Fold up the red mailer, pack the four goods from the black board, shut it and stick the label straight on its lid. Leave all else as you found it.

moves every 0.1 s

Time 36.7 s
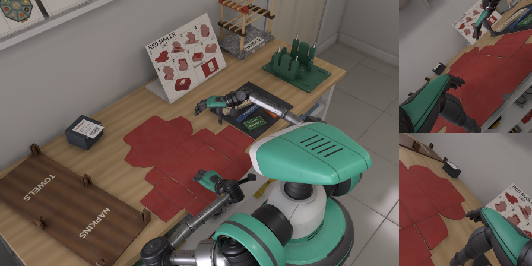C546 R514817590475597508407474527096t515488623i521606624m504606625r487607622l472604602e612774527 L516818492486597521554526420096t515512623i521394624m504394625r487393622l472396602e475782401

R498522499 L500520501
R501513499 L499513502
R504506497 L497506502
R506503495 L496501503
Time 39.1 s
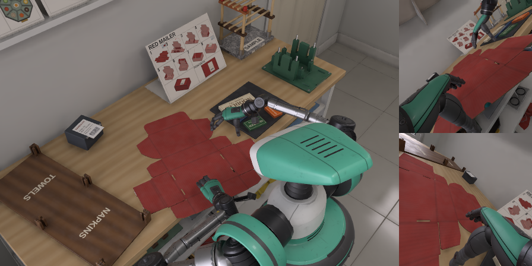C546 R531816567481598496402481509096t516487623i521606624m504606625r487607622l472604602e634771524 L520820487488593534533536413096t515512623i521394624m504394625r487393622l472396602e471781389

R478503485493482495500t499501500 L541494518506515502500e508508522
R478502484493483495500 L540494517506515502500e508506521
R477502484493483495500 L533495514506515502500e505502515
R477503484494482496500 L524497509506514501500e501499507
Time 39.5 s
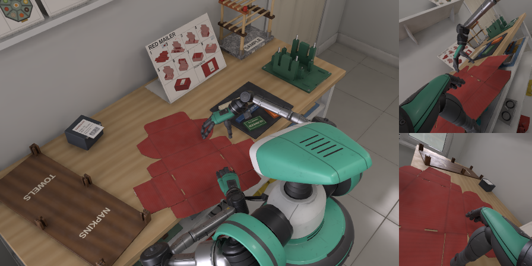C546 R522817561490598482402488485096t515488623i521606624m504606625r487607622l472604602e617774527 L536818494494590543513544411096t515512623i521394624m504394625r487393622l472396602e474783398

R477503484494482496500 L512499505504508500500
R478502484494483495500 L504499501502503500500
R481502487494483495500
R486502491494483495500
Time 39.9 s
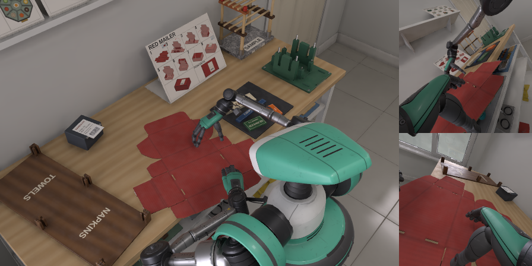C546 R514818554502596472408491461096t515488623i521606624m504606625r487607622l472604602e597773527 L539817495496588547506547412096t515512623i521394624m504394625r487393622l472396602e474783398

R493500495496489497500 L500500500
hold
hold
hold
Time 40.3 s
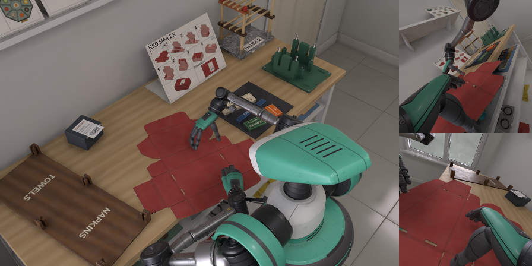C546 R512818553508595469412492453096t515488623i521606624m504606625r487607622l472604602e589770526 L539817495497588547506547412096t515512623i521394624m504394625r487393622l472396602e474783398

hold
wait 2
R500500500
hold
hold
